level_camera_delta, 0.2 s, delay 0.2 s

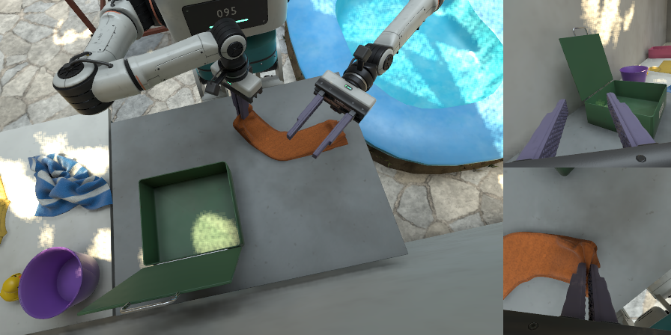R -84 672 394, -1 100 -9, -77 5 64, 5. L 73 535 231, -66 10 -75, -75 -1 66, 61. Base. Camera 748, -8 95 31, 100 8 0

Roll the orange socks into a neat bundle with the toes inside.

R503492498500500500495 L498498502498501499500
